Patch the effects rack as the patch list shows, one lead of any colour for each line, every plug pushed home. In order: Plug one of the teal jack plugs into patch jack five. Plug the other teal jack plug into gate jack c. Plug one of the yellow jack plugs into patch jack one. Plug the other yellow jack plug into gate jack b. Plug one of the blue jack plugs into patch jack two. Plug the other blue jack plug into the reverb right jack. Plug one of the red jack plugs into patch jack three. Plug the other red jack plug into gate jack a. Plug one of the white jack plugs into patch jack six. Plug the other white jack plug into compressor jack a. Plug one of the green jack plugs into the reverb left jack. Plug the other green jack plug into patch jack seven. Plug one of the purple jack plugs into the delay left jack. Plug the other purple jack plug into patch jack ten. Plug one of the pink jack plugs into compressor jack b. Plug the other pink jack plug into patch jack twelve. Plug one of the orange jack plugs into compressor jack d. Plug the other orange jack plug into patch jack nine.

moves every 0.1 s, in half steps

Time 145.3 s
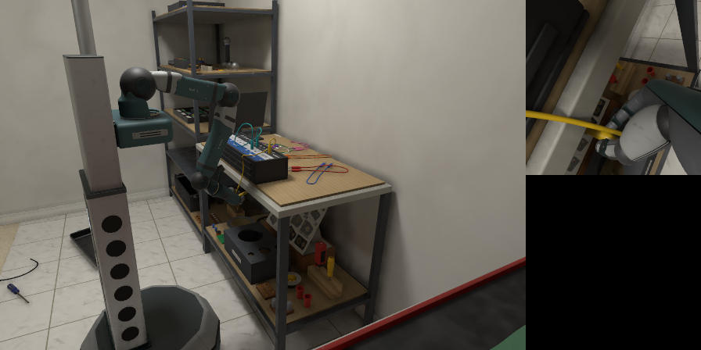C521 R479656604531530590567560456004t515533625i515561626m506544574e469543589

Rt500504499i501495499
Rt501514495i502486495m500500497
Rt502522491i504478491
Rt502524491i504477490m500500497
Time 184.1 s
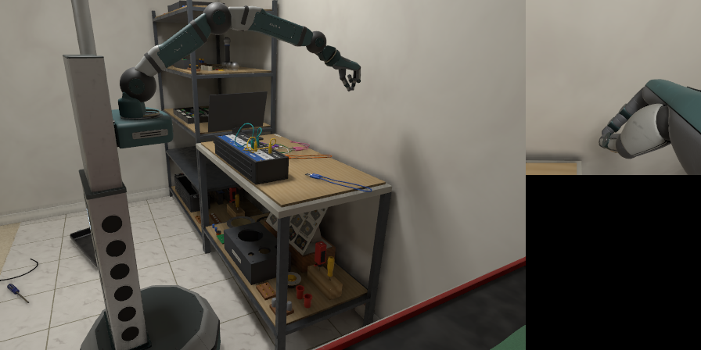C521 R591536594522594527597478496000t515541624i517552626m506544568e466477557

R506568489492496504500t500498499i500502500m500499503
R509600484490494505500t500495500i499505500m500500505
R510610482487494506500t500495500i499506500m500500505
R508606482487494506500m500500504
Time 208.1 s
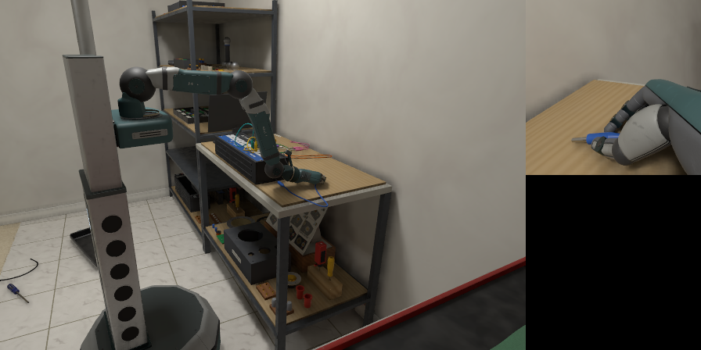C521 R566633594551546572582498443004t521532624i516557624m507545563e483530562

R499498502493498502500i500501499
R499492504486494506500t497501499
R500492506481492507500
R498498506483492507500t494499500i499506501m499499511
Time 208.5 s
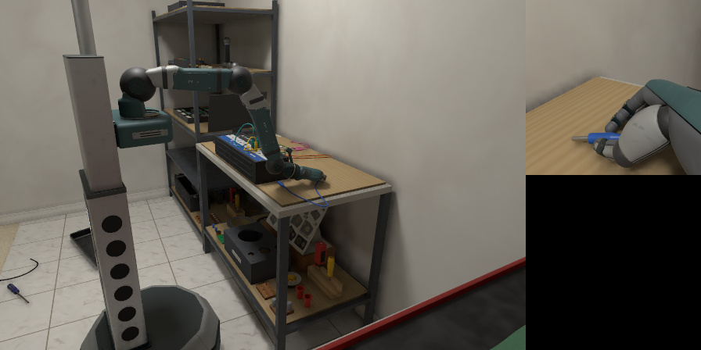C521 R566632594547554570584495447005t519532623i516559623m507545563e483527563

Rt496503500i499501501
R499502502496498501500t498504499i500499500m500499505
Rt499505499m500500497
Rt499505499i501496499m500500497
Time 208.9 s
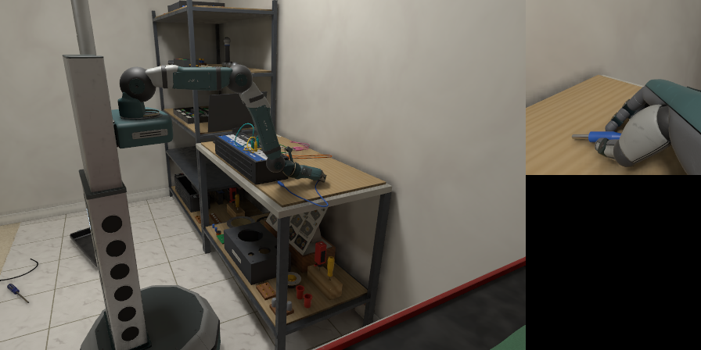C521 R566632595545557568585494448004t517533623i516560624m506543569e483525563

Rt499507499i501495499m500500497
R499502502t499509498i501493498m500500497
R497504503t499510497i501492498
Ri501491497m500500497
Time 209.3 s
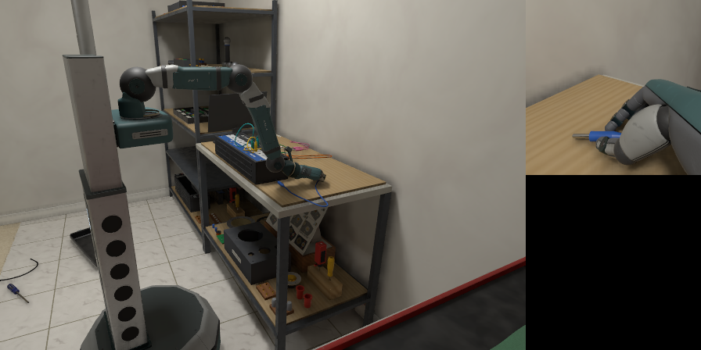C521 R565632595545557569586494448001t517536623i516560624m506543566e483525563

Rt499510497i501489497m500501497
hold
Rt500510497
Rm500501499
hold
R500500500t500513496i502486495
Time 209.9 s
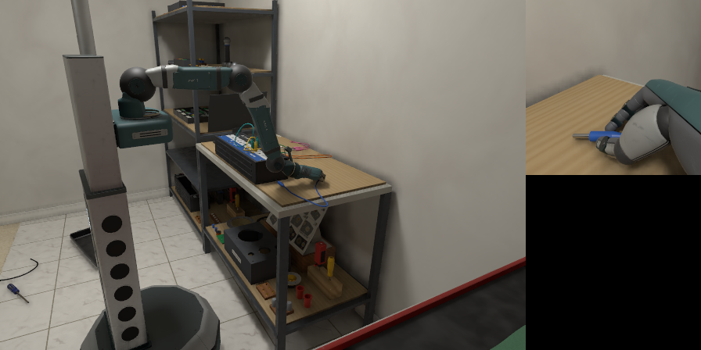C521 R565632595545557569586494448002t517536623i516560625m506545563e483525563

R500482500t501518493i504481492
R496460499497500501500
R482432490490496499500t501517494i503483493
R465418478482494496500t500510497i499490497
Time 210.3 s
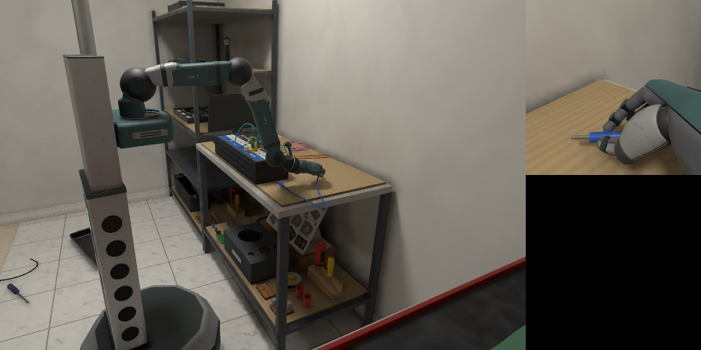C521 R564625595544559567586493450000t516537623i519558624m506545563e482517563

R453410470476492496500t502508498i499492498
R450414471476490496500t502511496i500489496
R466442483482494496500t503513496i502486495
Rt503516494i502484494
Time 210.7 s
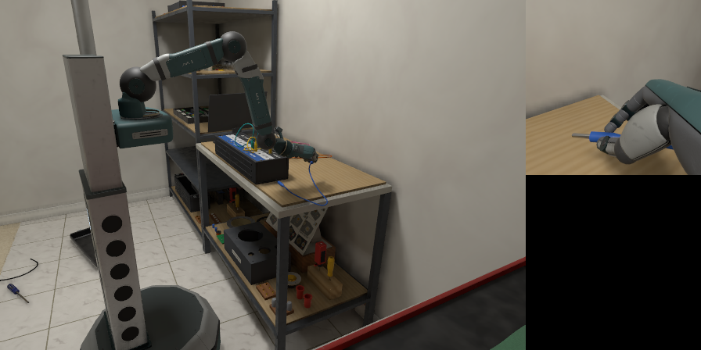C521 R555609589543567560588483456000t516536624i516558625m506545563e478498560

Rt502514495i502487495
Rt502507498i501493498
R498500499500500500500t501507498
hold
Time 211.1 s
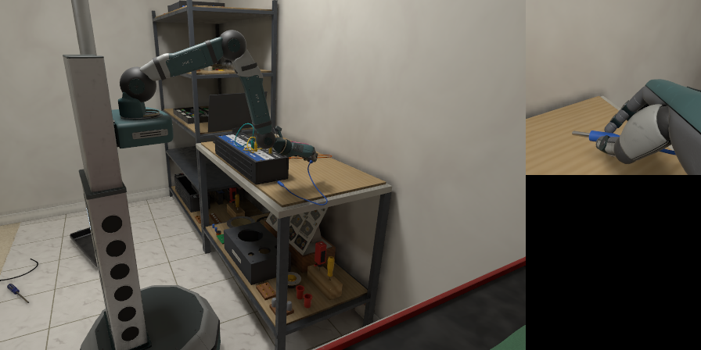C521 R555609589543568560588483456001t517536624i516558625m506545563e478497560

R498498499t501509497i501491497
R482470490494498500500
R460434474488496498500
R446410466484496497500t501509497i502490497
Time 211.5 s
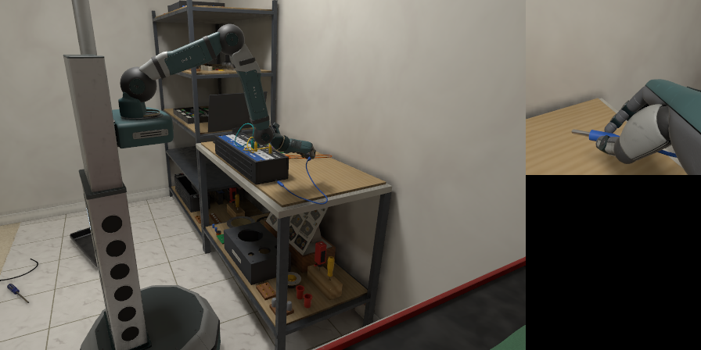C521 R551603586542570558589481458000t517536624i516558625m506545563e475490559

R442406465484496499500t501512497i502488496
R443408467481494500500t501514495i502485494
R441408466479492500500t502517494i503484493
R440408466475490498500t502519492i504482492
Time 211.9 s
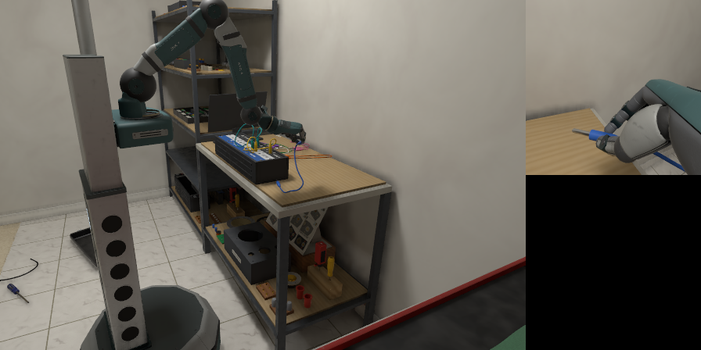C521 R539584579541576550590475464000t517537624i516558625m506545563e462470554

R440408466471488499500t502521491i504480491
R440414470470488507500
R440422472469486517500i500480491
R441434475471486524500t503519492i498479490
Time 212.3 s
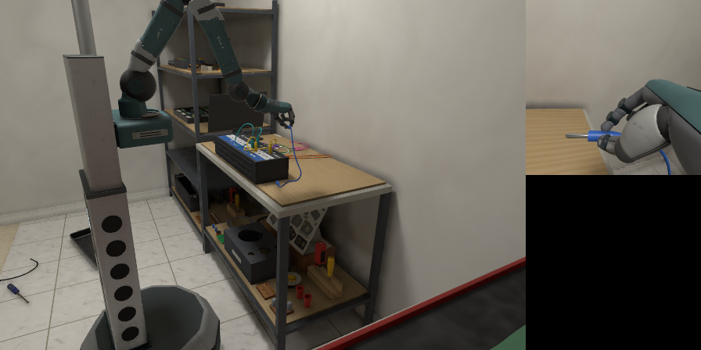C521 R528569572536585538593471475000t516538623i522557625m506545563e440453548

R444442478475488526500
R448446479477488526500t505519492i501480491
R446446478478486529500
R447446477478486529500
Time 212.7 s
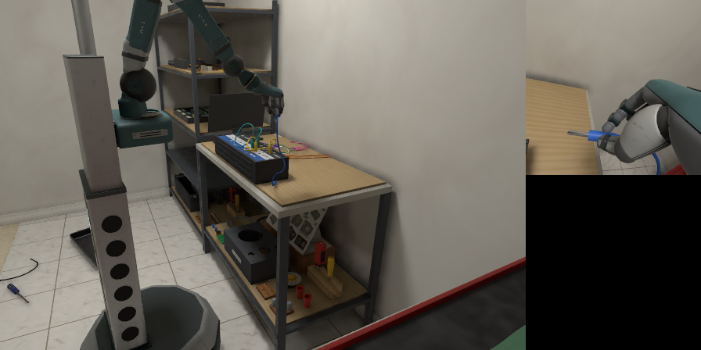C521 R515556566515596523599487490000t517538623i520557625m506545563e419445544

R447446477480484529500
R447446477480484529500
R445444476481482532500t505520492
R445446476481482532500
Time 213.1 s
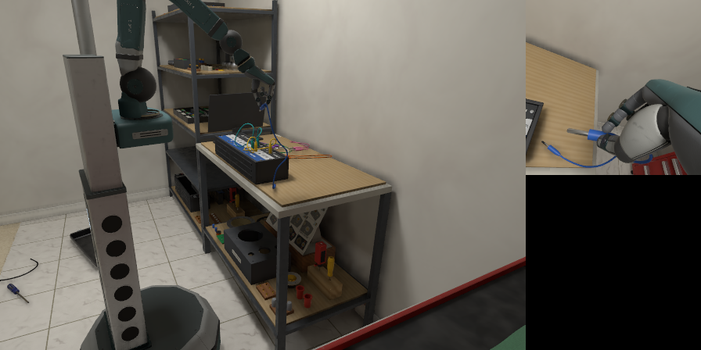C521 R503545561494599509600506501000t518540623i520554624m506545563e404443542

R445446476483482532500t500517493i500484493
R446450478484480531500t499516493
R446458485486476529500t497495502i496506502m500499506
R449472494488472525500t498498502i494503502m500498512
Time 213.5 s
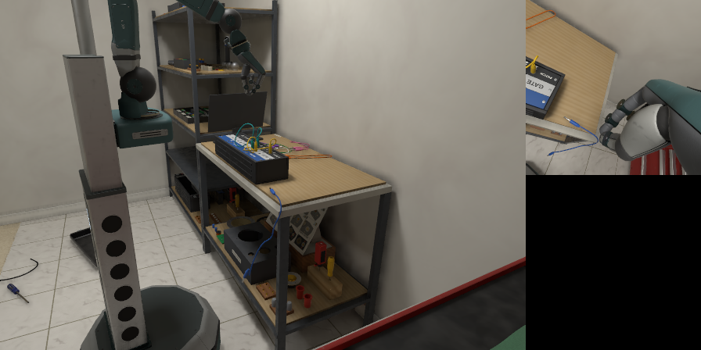C521 R490535556473596496595527513000t517543622i522552624m506545564e396443540

R456486505489468522500
R463500516491464516500t499502501i498498501
R466508521492464512500i500496500
R472512521493468508500
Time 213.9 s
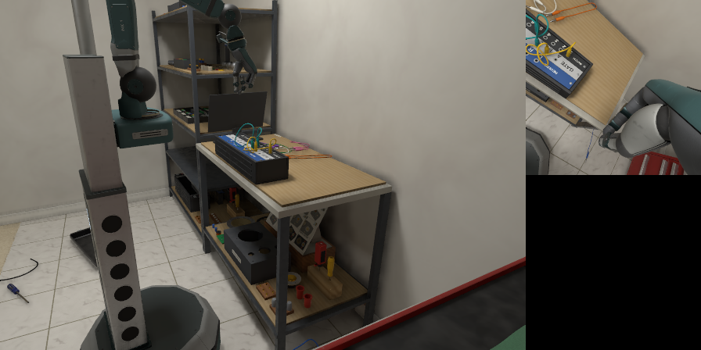C521 R482534558465592481586539533000t515541624i516554626m506543574e395443540

R486508512496482505500t501512496i502487495m500500498
Rt503521492i504480491m500500497
R501500503t501512496i502488496m500500497
R500500500500500500500t501504499i501497499m500500497
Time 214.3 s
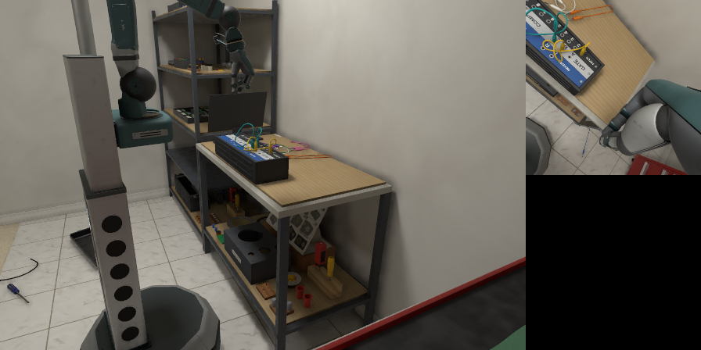C521 R480535559465591476582542539000t515543624i517552625m506543572e395443540

Rt501502499i501497499m500500497
Rt501501499i501499500
Rt500491501i499512502m500500499
Rt500476503i498528503m500500502
